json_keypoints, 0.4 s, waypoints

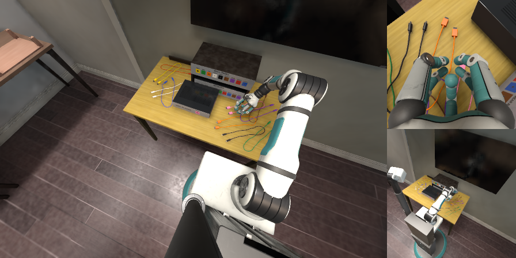R 593 99 853, -45 44 -78, 87 3 -48, 24, tips 0 -22 147, 21 -7 147, 10 13 147, 12 -17 93, -15 -5 147. Base. Camera 0 209 1637, 39 16 -91, 37 -93 0
{"arm": {"points": [646.5, 46.4, 946.0, 573.8, 98.6, 863.1, 611.9, 100.0, 842.0], "thumb": [0.0, -22.3, 146.6], "index": [21.4, -7.2, 146.9], "middle": [9.7, 13.4, 146.7], "ring": [12.1, -16.7, 93.3], "little": [-15.4, -5.2, 146.6]}, "base": [0.0, 0.0, 0.000]}

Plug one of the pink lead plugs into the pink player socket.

{"arm": {"points": [651.9, -8.8, 904.1, 597.6, 73.9, 832.7, 632.0, 62.7, 807.2], "thumb": [0.0, -22.5, 146.6], "index": [21.3, -7.1, 146.9], "middle": [10.0, 12.8, 146.5], "ring": [12.0, -16.7, 93.6], "little": [-15.9, -4.8, 146.4]}, "base": [0.2, -1.1, 0.000]}
